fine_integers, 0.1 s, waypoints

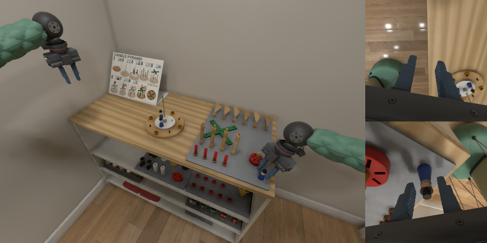R 582 -236 52, -18 29 -94, -85 -53 0, 35. L 715 630 320, 0 0 -100, 88 -47 0, 31. Base. Head 11 40. Camera 145 19 648, 75 15 -65, 19 -98 0
58189,-23574,5205,-25740,14235,4519,3547,71515,62952,32036,26901,16192,-23,3143,0,0,0,1959,6954

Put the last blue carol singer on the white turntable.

58207,-23613,4877,-25734,14234,4497,47,71505,62958,32037,26882,16182,-51,3143,0,-2,-2,1845,6956
